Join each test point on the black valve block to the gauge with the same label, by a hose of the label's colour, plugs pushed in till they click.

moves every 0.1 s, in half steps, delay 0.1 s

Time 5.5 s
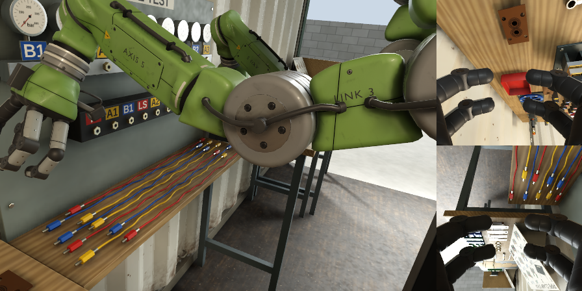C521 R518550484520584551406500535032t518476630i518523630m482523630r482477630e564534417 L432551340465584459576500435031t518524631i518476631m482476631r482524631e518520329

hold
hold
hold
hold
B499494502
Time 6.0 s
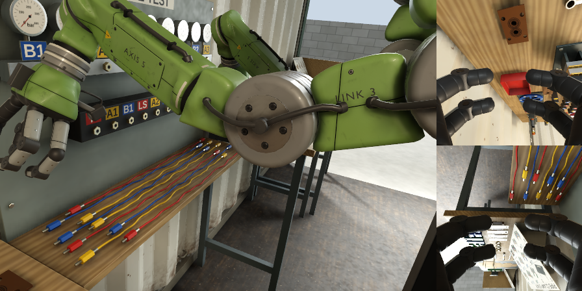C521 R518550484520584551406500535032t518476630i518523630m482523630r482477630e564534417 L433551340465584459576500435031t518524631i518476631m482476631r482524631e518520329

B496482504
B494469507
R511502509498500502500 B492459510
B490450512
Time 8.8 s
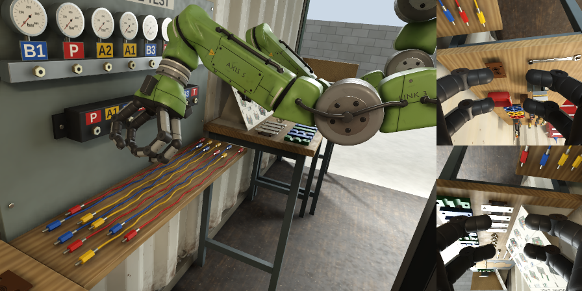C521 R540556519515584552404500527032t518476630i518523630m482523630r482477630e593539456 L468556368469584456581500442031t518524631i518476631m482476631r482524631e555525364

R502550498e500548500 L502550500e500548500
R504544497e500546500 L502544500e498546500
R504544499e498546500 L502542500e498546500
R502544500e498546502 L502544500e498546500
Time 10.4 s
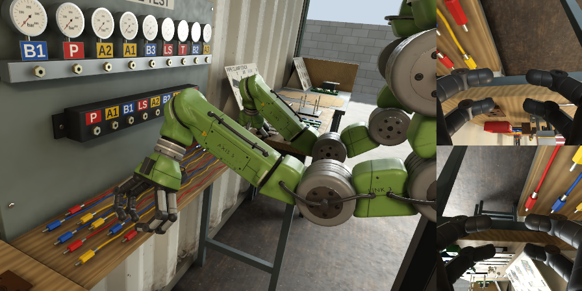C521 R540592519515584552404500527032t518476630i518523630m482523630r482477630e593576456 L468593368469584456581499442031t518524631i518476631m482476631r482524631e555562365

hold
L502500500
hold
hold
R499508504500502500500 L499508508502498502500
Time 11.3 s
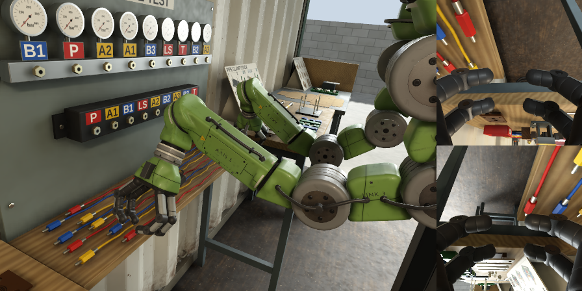C521 R539597521516585551404500529032t518476630i518523630m482523630r482477630e591577458 L467597372468585457583503444032t518524631i518476631m482476631r482524631e553565366

R486542530494510503500 L491542552511490507500
R489538526496508503500 L492540545511492507500
R491532519496506503500 L495534539509494505500
R496522513498504502500 L497522525506496503500
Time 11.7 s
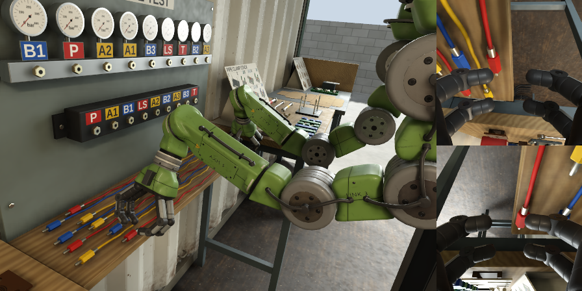C521 R536606528518587546407500537032t518476630i518523630m482523630r482477630e587578462 L465606383468586461587510451032t518524631i518476631m482476631r482524631e550568369

L499508510
L502500502502500502500
hold
L502498498
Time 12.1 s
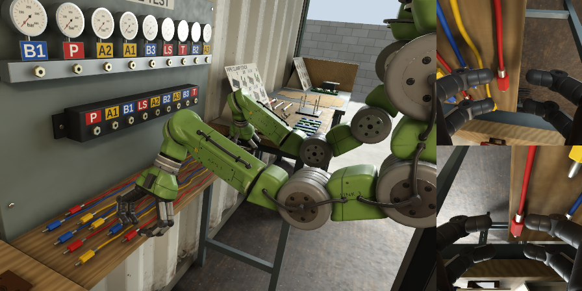C521 R535609529519587545408500538032t518476630i518523630m482523630r482477630e587578463 L464609386467587462587513453032t518524631i518476631m482476631r482524631e550569371

R500498500
hold
L500498498
L500498498
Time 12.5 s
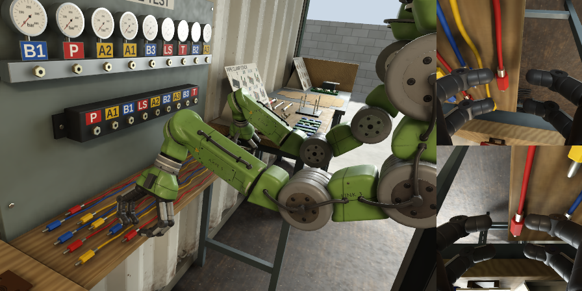C521 R535609530518587545408500538032t518476630i518523630m482523630r482477630e587578463 L464609386467587463587513453032t518524631i518476631m482476631r482524631e550569370

hold
hold
R502498498 L502498500
R502488498e498488502 L502488500e498486500
R502476498e498476502 L502476500e498474500
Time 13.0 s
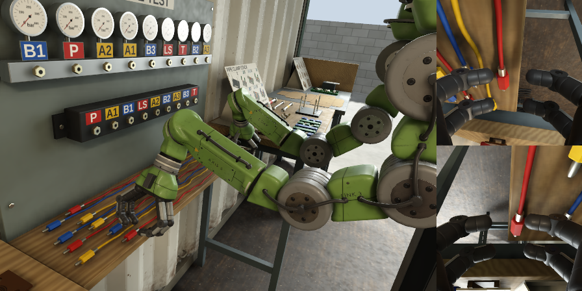C521 R535608529519587545408500538032t518476630i518523630m482523630r482477630e587578463 L464608386467587463587513453032t518524631i518476631m482476631r482524631e550569371

R502468500e496468503 L502470498e498468500
R502476498e496478503 L502478498e498478500
Re496490503 Le498492500
hold
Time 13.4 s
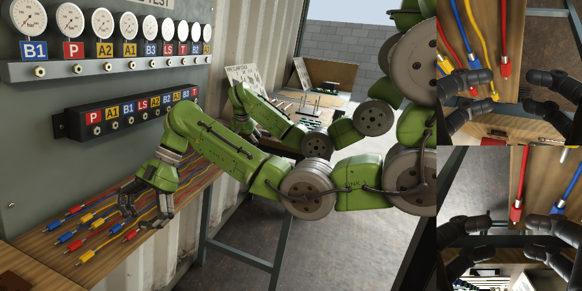C521 R535603529518587545408500538032t518476630i518523630m482523630r482477630e587573463 L464603386467587463587513453032t518524631i518476631m482476631r482524631e550564370

hold
hold
R502498500
R500500500t500505500i500496500m500496500r500504500 L500500500t500495500i500505500m500505500r500495500
R496506499t500511500i500490500m500490500r500510500 L496506503t500490500i500510500m500510500r500490500
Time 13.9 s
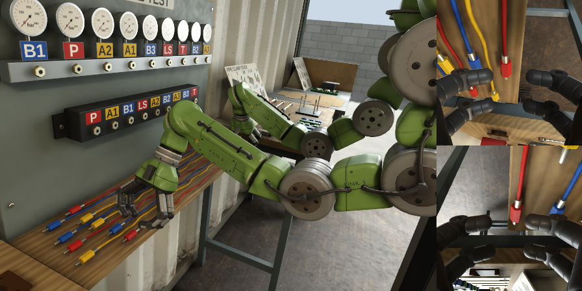C521 R535603529519587545408500538032t518476630i518523630m482523630r482477630e586573463 L464603386467587463587513453032t518524631i518476631m482476631r482524631e550564370

R490512499t500505498i500492497m500492497r500508497 L495512505t500495497i500508496m500508496r500492496
R488518500500502500500t500498500i500499500m500499500r500501500 L493518505500500502500t500502500i500501500m500501500r500499500
R488520500t500500501i500497501m500497501r500503501 L494522503t500500501i500503501m500503501r500497501
R494524499t500502501 L496524503i500503502m500503502
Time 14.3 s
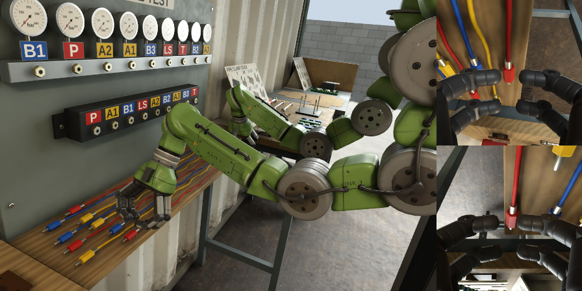C521 R533606530519587545408500539018t518482629i518516629m482516629r482484629e585573464 L462606387467587463587513453018t518518629i518484629m482484629r482516629e549564371

R498520498t500504500 L500522500t500496500
R502514498t500504498i500495497m500495497r500505497 L502516500t500495497i500507496m500507496r500493496
R502508498t500513493i500481488m500481488r500519488 L502510498t500486491i500520487m500520487r500480486
Rt500502500i500500501m500500501r500500501 Lt500498501i500499501m500499501r500501501
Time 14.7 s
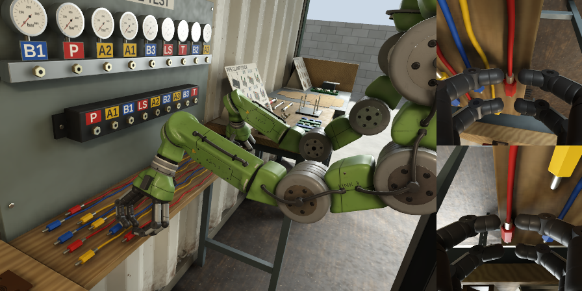C521 R532610529519587545408500539012t518485630i518513630m482513630r482487630e585574463 L462611388466586463587514453011t518515630i518488630m482488630r482512630e549566371

Ri500505503m500505503r500495503 Lt500502503m500494504r500506504
Rt500497503i500508505 Lt500503503i500492505
Ri500504502 Lt500504503i500496502
Rm500501501r500499501 Li500499500
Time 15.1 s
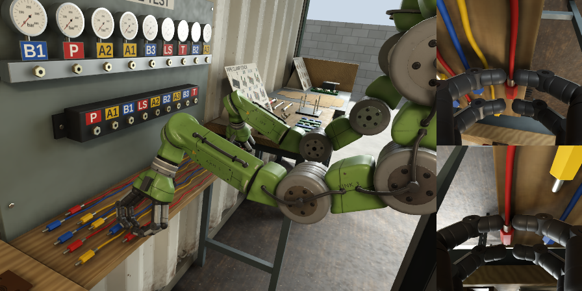C521 R532611529519587545408500539009t518487630i518512630m482512630r482488630e585574463 L462611388466586463587514453007t518511629i518488631m482488630r482512630e549566371

Rt500505500i500496500m500496500r500504500 Lt500496501i500505499m500504500r500496500
Rt500506500i500495500
Ri500495500m500495500r500505500 Lt500495500i500505500m500505500r500495500
Rt500504500i500495500m500495500r500505500 Lt500497500i500505500m500505500r500495500
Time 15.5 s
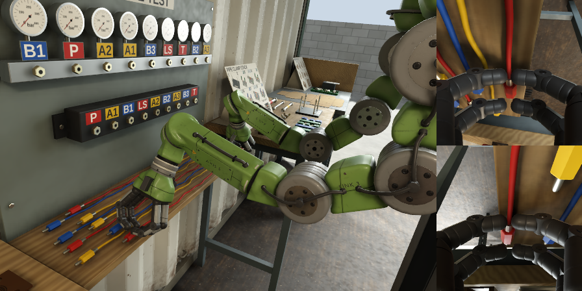C521 R532611529519587545408500539002t518491631i518510631m482509630r482491630e585574463 L462611388466586463587514453002t518508630i518490630m482491630r482509630e549566371

Rt500504500i500495500 Lt500496500i500505500m500505500r500495500
Ri500494499m500495500r500505500 Li500506500m500505500r500495500
Rt500499499i500499499m500495500r500505500 Lt500501500i500501500m500505500r500495500
Rt500499499m500494500r500506500 Li500501499m500506499r500494499
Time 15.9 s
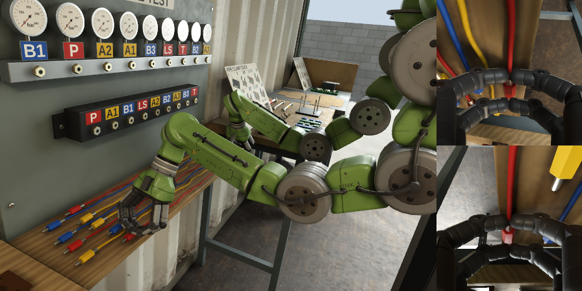C521 R532611529519587545408500539000t518493632i518509632m482506631r482494631e585574463 L462611388466587463587514453000t518508632i518492632m482494632r482506632e549566371

Rt500503498i500496497m500496497r500504497 Lt500495497i500508495m500507495r500493495
R502500500t500508495i500488493m500489491r500511491 Lt500490494i500515490m500515489r500485489
Rt500513492i500481488m500482485r500518485 Lt500485491i500521485m500521483r500479483
Rt500514490i500479485m500480484r500520484 Lt500486490i500521485
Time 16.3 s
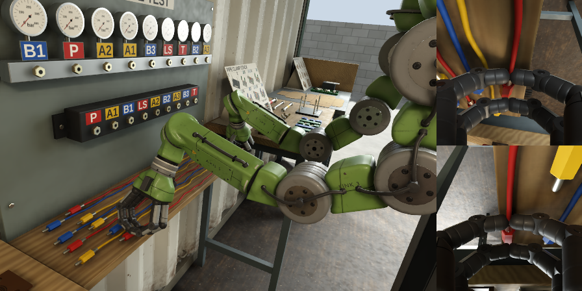C521 R532611529519587545408500539000t518493630i518508631m482506631r482494631e585574463 L462611388466587463587514453000t518507630i518493631m482495632r482505632e549566371

R502496498t500513492i500481487m500481486r500519486 L502498500
R503488495t500508495i500487492m500486491r500514491 L506492499
R505480493t500506497i500490495m500490494r500510494 L508482501
R505472491 L510472501t500489493i500517489m500517488r500483488
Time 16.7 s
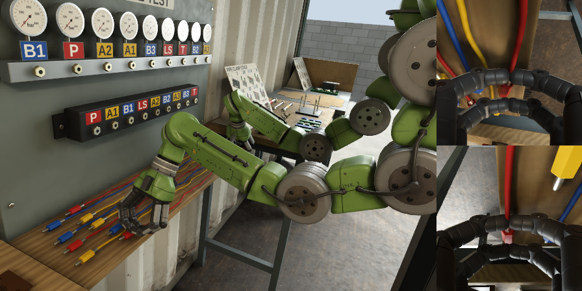C521 R532610529519587545408500539000t518494630i518507630m482506631r482494631e585574463 L462610388466587463587514453000t518507630i518493631m482495632r482505631e549566371

R505472491 L510472499t500493496i500512494m500511493r500489493
R503482495 Lt500494496i500511494r500490493
L502496500t500493496
hold
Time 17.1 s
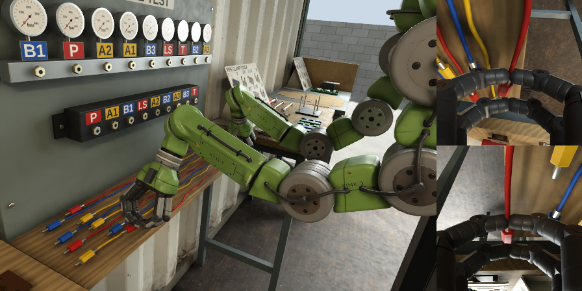C521 R533606528519587545408500539000t518494631i518507631m482506631r482494631e586573463 L464606388466586463587514453000t518507631i518493631m482495632r482506631e550565371

L500498500r500489493
hold
hold
R507498493500490500500 L510496497498510500500
R511496488500480500500 L518496496496520499500
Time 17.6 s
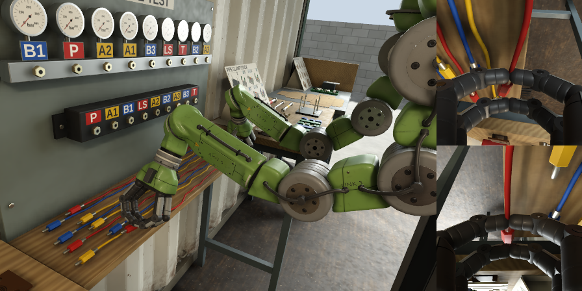C521 R533606528519587545408500539000t518494631i518507631m482506631r482494631e585573463 L464606388466586463587514453000t518507631i518493631m482495631r482506631e549565371

R516494486502472500500 L525496495494528497500
R518494483504466499500 L527494494491532495500
R520494481504464499500 L530492496491536495500
R518494481504464499500 L530492496492536497500
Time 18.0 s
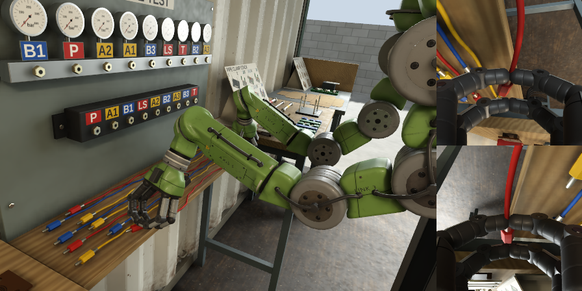C521 R535605525510587549402500521000t518494631i518507631m482506631r482494631e592577459 L468605387461586466577510437000t518507631i518493631m482495631r482506631e556566368

R515488480504464499500 L528488498492536497500
R513482476502462500500e522508487 L529482502494536497500e535492479
R508470471502462500500e535504479 L530470510494536497500e520492487
R503460465504464501500t500507495i500489493m500489493r500511493e520500487 L533458520494536499500e528488484
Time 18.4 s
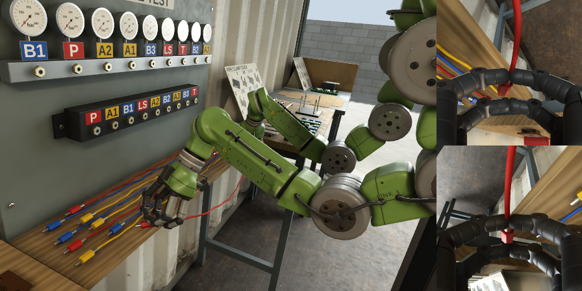C521 R538603521497586551400500494000t518494631i518507631m482506631r482494631e601580454 L473603387455585472557504418000t518507631i518493631m482495631r482506631e564567363

R496442458502464502500t500506496i500490494 L535442532496536501500t500492495i500512492m500512492r500488492
R490428453502464500500t500507495i500489493 L534430540498536500500t500493495i500511493m500511493r500489493
R485414450502466500500t500508494i500487492m500487491r500513491 L528420543498534500500i500512492m500512492r500488492
R481410446502468502500t500510493i500485490m500485489r500515489 L525420539498532502500t500491494i500514491m500513491r500486491
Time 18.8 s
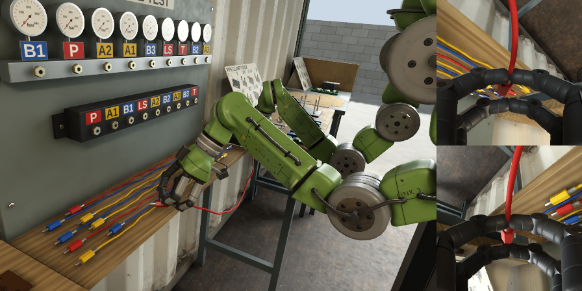C521 R537591513483584551405500467000t518494631i518507631m482506631r482494631e605580451 L480591394449584482534501406000t518507631i518493631m482495631r482506631e569564360

R479408446505470503500t500511492i500483489m500483488r500517488 L520428532500528502500t500490493i500516489m500515489r500484489
R477406449505474503500t500512491i500482487m500481486r500519486 L515436524501526504500t500493495i500511493m500511493r500489493
R477406451505476503500t500513491i500480486m500480485r500520485 L510444517501524504500
R477406451507478505500 L508448511501524504500
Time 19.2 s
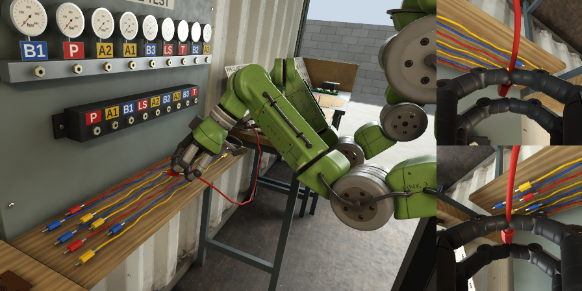C521 R532572502470582548415500447000t518494630i518507630m482506631r482494631e602574451 L484576402445583493513501401000t519507631i518493631m482495631r482506631e570559360

R477406451507478507500e486478498 L505452507501522504500e496496503
R475406451507478507500t500510493i500485490m500484489r500516489 L503456508501522504500
R467408452507478505500t500508494i500487492m500487491r500513491e480470499 L502460518499522504500e487502512
R459412451507476505500t500506496i500490494m500490493r500510493 L502462530498524502500
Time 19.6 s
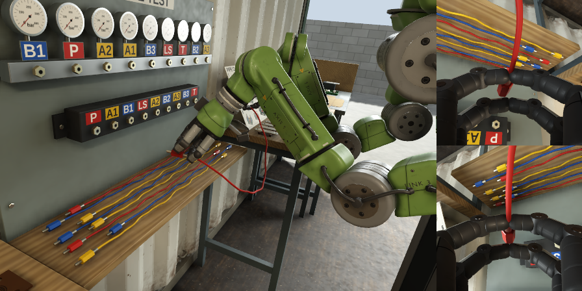C521 R527552491459578546425499434000t518494630i518507630m482506631r482494631e596565450 L485566404442581503496501400000t518507631i518493631m482495631r482506631e570558360

R451418450505474505500 L504468546500524502500
R443424451503474506500 L506472560500526500500e474496530
R435432452503474506500t500508495i500488493m500488492r500512492 L506476576500528498500
R427438455503472504500t500509494i500486491m500486491r500514491 L504482586500528498500
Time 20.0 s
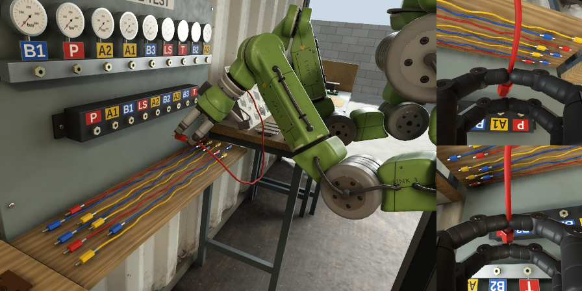C521 R516535481448575541438500422000t518494631i518507631m482506631r482494631e587554449 L486559414442581513478500402000t518507631i518493631m482495631r482506631e565557365

R420446462502474502500t500510493i500484490m500484489r500516489 L498488587502526498500i500512492m500512492r500488492
R418454475500476500500t500512492i500483488m500482488r500518488 L485490585502522498500t500491494i500514491m500513491r500486491
R417472495495484497500t500513491i500481486m500480486r500520486 L463498572499516496500t500490493i500516489m500515489r500484489
R417488515493490491500t500513490i500480485m500480485r500520485 L445508556t500489492i500518488m500517488r500483488
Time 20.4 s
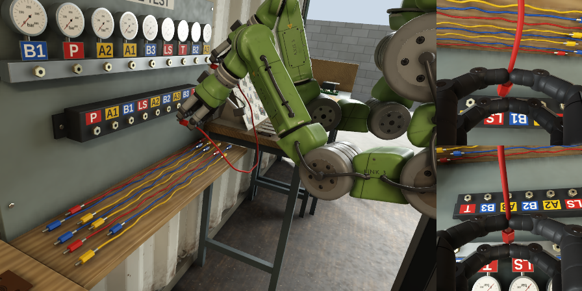C521 R499523473441575532453501412000t518494631i518507631m482506631r482494631e573544448 L484556432447582523460500408000t518507631i518493631m482495631r482506631e558554374

R423502529492496489500 L435512541500500498500t500487491i500520486m500519486r500481486
R434510531494498489500i500480486 L438512531502494500500t500486490i500521485m500521484r500479484
R447512527495498491500 L447508523502488500500
R461510522495498493500 L460506516502486502500
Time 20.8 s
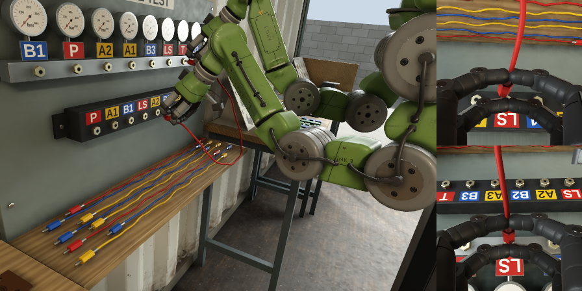C521 R482523477447581526457501410000t518494630i518507630m482506631r482494631e560535453 L472558443449583523459500409000t519506631i518493631m482495631r482506631e548550383

R480506513497498496500 L479502507
R495502505 L496500501500496502500t500488491i500519487m500519486r500481486
Rt500511492i500482488m500482487r500518487 L502498498t500492494i500514491m500513491r500487491
R504498499t500508495i500488493m500487492r500513492 Lt500494496i500511494m500511493r500489493
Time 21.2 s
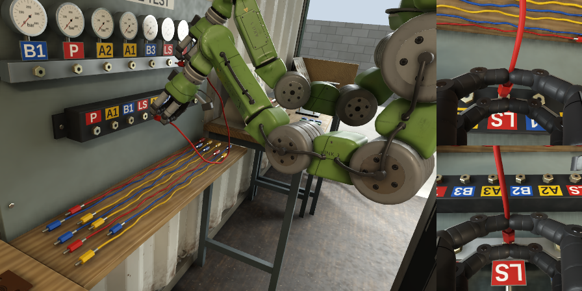C521 R476525480450584523459500409000t518494630i518507630m482506631r482494631e555533456 L466559445448583520465500406000t519506631i518493631m482495631r482506631e545549386

Rt500506496i500490494m500490494r500510494
hold
L502500500
R502500500
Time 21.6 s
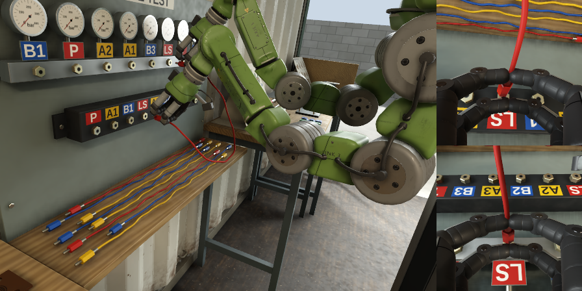C521 R476525480450583523459500409000t518494631i518507631m482506631r482494631e555533456 L466559445447583520465500406000t519507631i518493631m482495631r482506631e545549386

hold
hold
hold
hold
